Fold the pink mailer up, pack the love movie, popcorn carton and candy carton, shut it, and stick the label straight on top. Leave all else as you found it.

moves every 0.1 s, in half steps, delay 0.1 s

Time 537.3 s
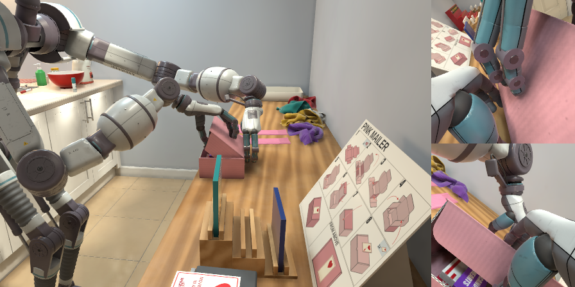C519 R503588533531595503594469510075t522515655i529608656m506613655e382590457 L530604535500600501499499600071t521487654i530397654m505396654e444545626

Rt500512498i500489499m500494499
Rt501513497i500487498m500492499
Rt501509498m500491500
Rt501505499i500489499m500491500
Rt500500499i500493500m500495501
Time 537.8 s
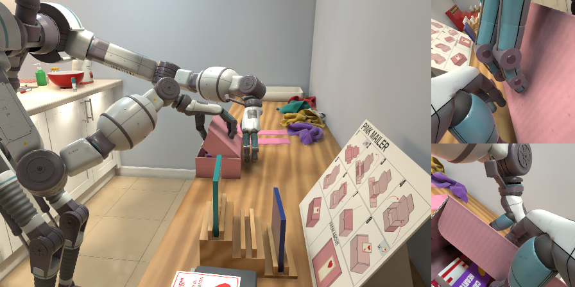C519 R503588533532595504594468510058t522523653i530601655m506600654e382590457 L530603535500600501500499600071t521487654i530396654m505396654e444545626

Rt500497500i500496500m499499501
R500500500t500497500i500497500m499501500
R500498500500500503500t500498501i500498500m500502500
R500496500t499499500
R502496499t499500500i500498500
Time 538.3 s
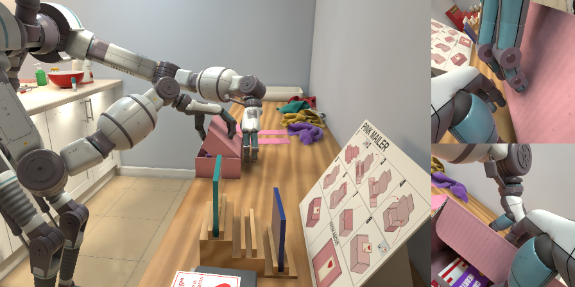C519 R503588533531595504595469510065t522516653i530601655m506601654e382590457 L530603535500600501500499600071t521487654i530396654m505396654e444545626

Rt499500500i500499500
L498498501
R500498500
L498498501
hold
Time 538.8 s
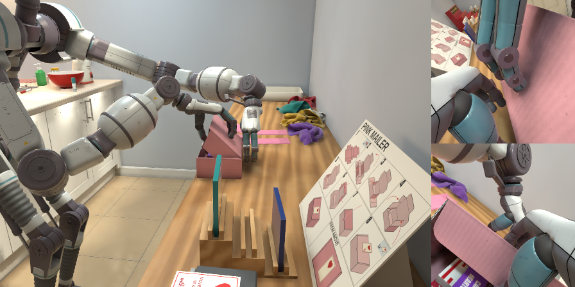C519 R503587533531595503595469510068t522514654i530602655m506601654e382590457 L530603535500600501500499600071t521487654i530396654m505396654e444545627

Rt500502500
hold
hold
hold
Rt500502500
R501498502
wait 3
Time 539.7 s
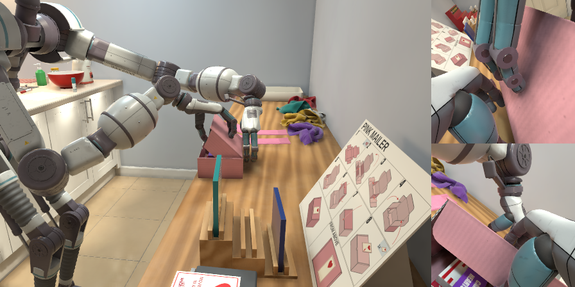C519 R503587533531595504595469510068t522513654i530602655m506601654e383589457 L530603535500600501500499600071t521487654i530396654m505396654e444545627

R484492499500500487500t500501500i500499500
R472486499503500470500t500501500i500499500
R462484499504500462500t500499500i500501500
R463484498503500460500i500501500m500501500
R464484499503500460500t500499500i500501500m500502500
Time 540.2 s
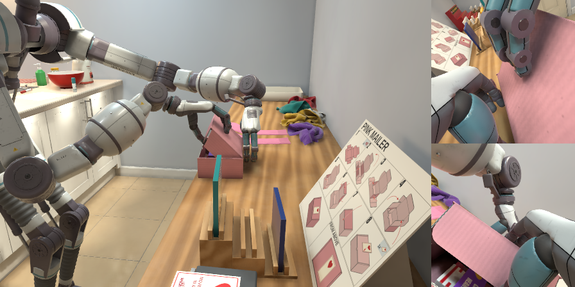C519 R498583533552586505585448509070t522512654i530603655m506601654e369596455 L530603535500600501500499600071t521487654i530396654m505396654e444545627

R466486501504500462500t500499500i500502500m500502500e418536497 L500500500
R466484501505500461500t500495500i500505500m500505500e416536506
R466482498503500465500t500492500i500508500m500509500
R468480501500500487500t500490500i500510500m500512500
R477476503498500511500t500492500i500508500m500510500
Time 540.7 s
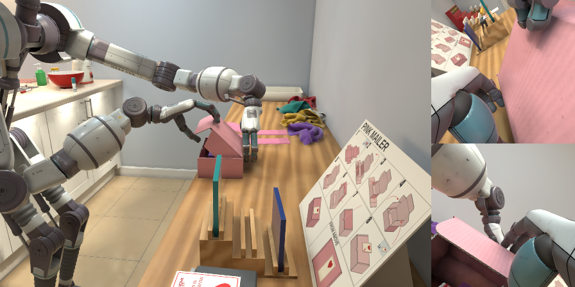C519 R490578533572569508568427507088t522504654i530612655m506611655e352603455 L529603535500600501500499600071t521487654i530396654m505396654e444545627

R488474504497500530500
R494478505496500538500 L502504499498500501500
R498474504495500539500
R502474503495500539500
R507474502496500538500e589456508
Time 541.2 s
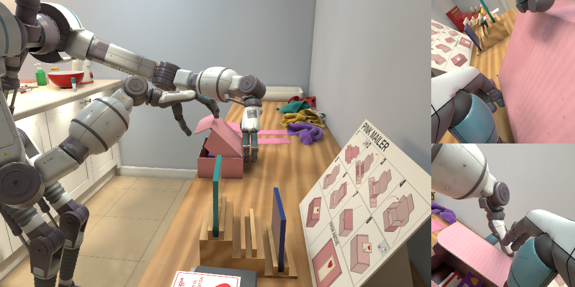C519 R487572534549587505586451509097t522499654i530617655m506617654e370595454 L530603535500600500500500600071t521487654i530396654m505396654e444545627

R511478502497500540500
R517482500496500541500 L501500502
R523484500495498539500
R526486501496500538500
R524486502497500535500
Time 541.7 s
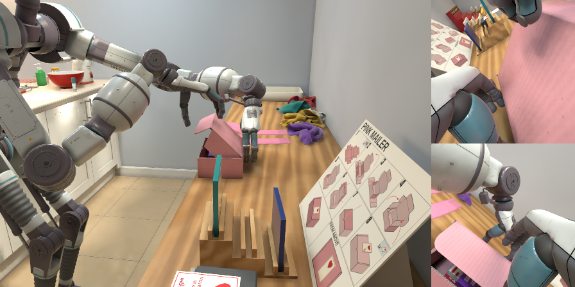C519 R490569534517599502598483511097t522499654i530617655m506617654e391584459 L530603535500600500500500600071t521487654i530396654m505396654e444545627

R516490501498500524500
hold
hold
hold
R520520500499500506500m500498500
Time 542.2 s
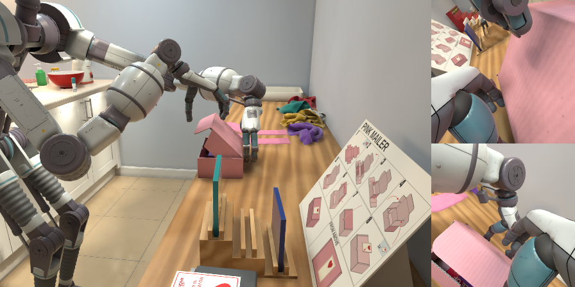C519 R491567534506600501599494511097t522499654i530617655m506617654e397580462 L530603535500600500500500600071t521487654i530396654m505396654e444545627

R539540498498500511500t500504500i500496500m500495500
R536540498t500507500i500493500m500492500
R518528497499500498500t500510500i500490500m500490500
R500516497500500487500t500510500i500490500m500489500
R490512497501500479500t500510500i500490500m500495500
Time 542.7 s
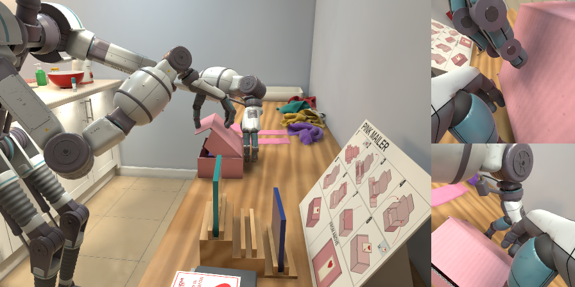C519 R497575534504600500599496511077t522508654i530606655m506605654e397581464 L530603535500600500499500600071t521487654i530396654m505396654e444545627

R489510496502500473500t500508500i500497500m500495500
R490512497503500470500t499503500i500497500
R493514498504500469500t500499500m500499500
R492516499504500469500t500503500i500496500m500500499
R492514499504500472500e445526477
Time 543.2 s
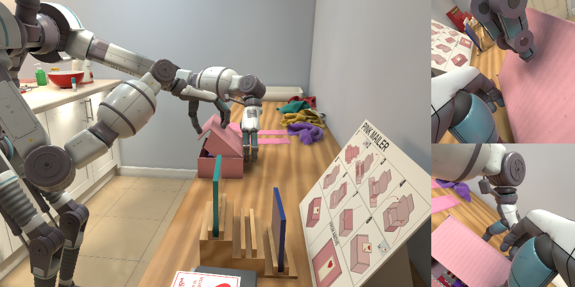C519 R496578533528596503595471510067t522513654i530600655m506601654e383589458 L530603535500600500500500600071t521487654i530396654m505396654e444545627

R493514498503500475500t500506500i500496500m500498500e450522480
R500516497502500476500t500505499i500496499m500497500
R505520496501500482500t499500500i500502500m500499501
R514520499500500497500t499499500i500504500
R520520500498500511500t499498500
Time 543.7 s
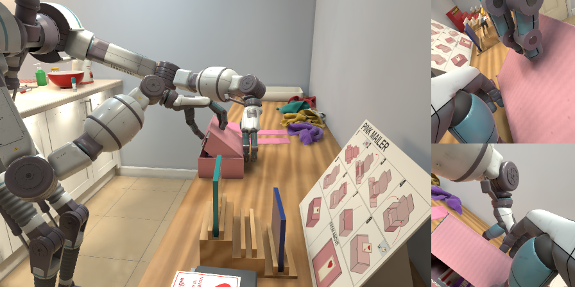C519 R497581533543590504590457510062t522516653i530598655m506599655e375594455 L530603535500600500499500600071t521487654i530396654m505396654e444545627

R517512500498500511500
L500502500
hold
Rt499502500
hold
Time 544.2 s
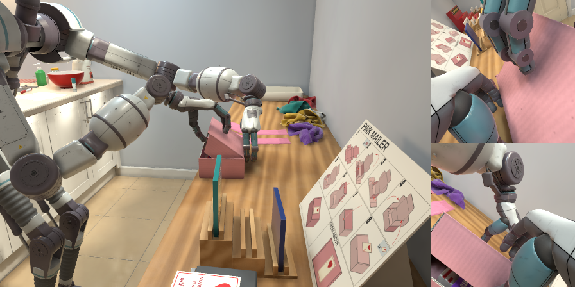C519 R498583533538593503592462510065t522514653i530600655m506600655e377592456 L530603535500600500499500600071t521487654i530396654m505396654e444545627

R503500500t499503500
R504502499500498503500 Li500501500
R509510498500498513500
R515516496498498524500t499504500
R514522499496498528500
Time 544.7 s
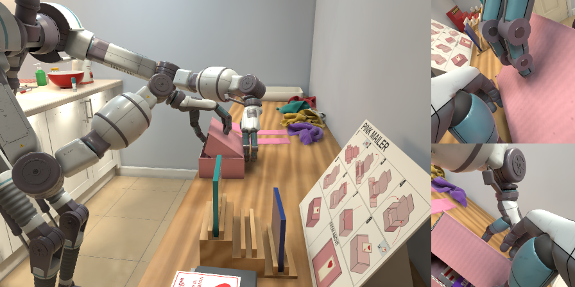C519 R499585532530595503595470511064t522515653i530600655m506599655e381590457 L529603535500600500499500600070t521487654i529397654m505396654e444545627

R510522500497498525500
R500524500498498517500
R492522499498500514500 Li501500500
R484524499498500514500t499504500
R484520502498500517500 Li501500500
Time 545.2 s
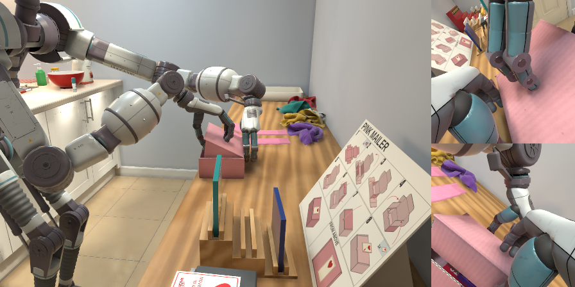C519 R498589532515599502598485512067t521515653i530601655m506602655e386588459 L529603535500600500499500600070t521487654i530397654m505396654e444545627

R484518502497500522500t500503500m500499500 Li501500501
R484518502497500525500t501507499i500495499m500496499
R487518502497500525500t501510499i500493499m500494499
R490520503497500522500m500494499
R494518502499500518500i500494500m500496500 Li499500499
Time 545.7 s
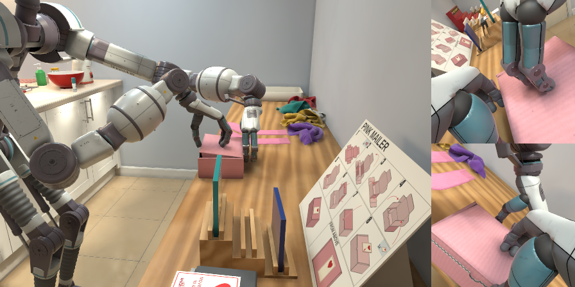C519 R494593533498600499599502512057t522522653i530598654m506600654e390586462 L529603535500600500499500600070t521487654i531397655m505396654e444545627

R496516501498500514500t499494501i500501501m500500501
R497510500i500503501
hold
Rt500498500i500504501m500501500
hold
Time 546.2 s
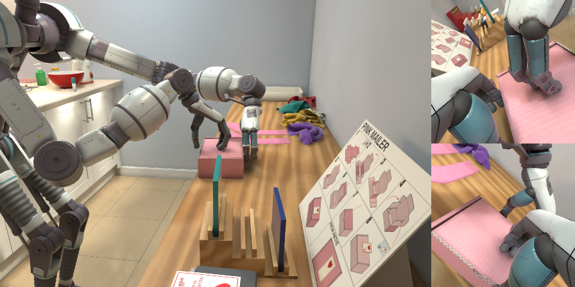C519 R493594533493600499599507512063t521516654i530598655m506600655e391585463 L529603535500600500500500600070t521487654i530397654m505396654e444545627

R500504500t500503500i500499500m500498500 L503498500i500502500m500502500
R500490500t500506500i500495500m500494500 L510478500t500497499i500506500m500505500
R500470500t500509500i500491500m500491500e518484497 L517452500t500493499i500509500m500508500
R490436500t500511500i500489500m500490500 L512420503t500490499i500510500m500510500
R474416495t500511500i500494500m500490500 L498406511500496500500t500489500i500510500m500511500
R459414479502498499500t500504500i500494500m500495500 L474412532499486498500t500490500i500511500m500511500
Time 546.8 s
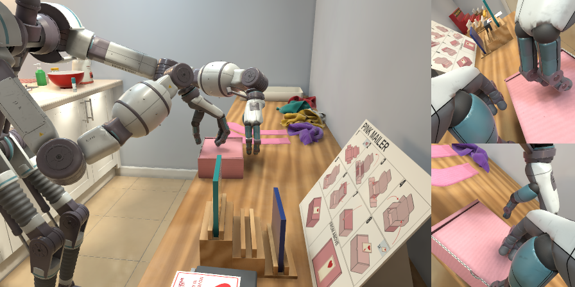C519 R492586533492600499599508512042t521527654i529588655m506589655e395582462 L532591535500600500499500600052t521479653i530407654m505406654e446539629

R451428455500496497500t500504500i500495500m500495500 L451434552499476498500t500491500i500504500m500505500e475492612
R447450430499494496500t500503499i500496499m500498499 L436454568497470500500t500493500i500504500m500505500e459500634
R447464417501492494500t501510498i500493498m500496499 L429464572497466500500t500498500i500503500e449500634
R447476407502494496500t500501500i500499500m500499500 L426472574497466500500t500498500
R446478405501494494500t500504499i500497500m500498500 L426472574496466501500t500496499i500503499m500502499
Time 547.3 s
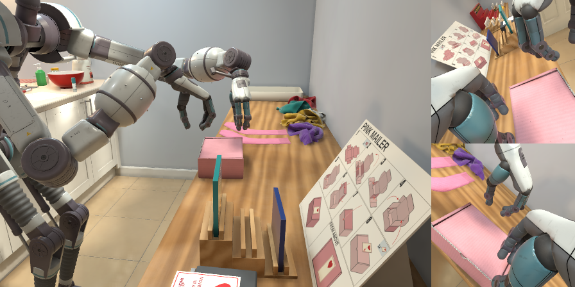C519 R480571518497600499599503516025t522536653i529580654m506582654e386581446 L518577550502600499475502597032t522468653i529417654m505416654e435538660

R446478405501494494500t499497501i500503501m500501501 L427472576496466501500t500501500i501500500m500501500
R447478407501492494500 L427472576497466500500t500499500i500501500
R447478407502492493500m500501500 L426470574497466500500t500493499i500504500m500502500
R447480407501494494500 L426470574497466500500t500500501i500499500m500499500e428472594
R447478407501494494500 L427470573497466500500m500499500e428466590
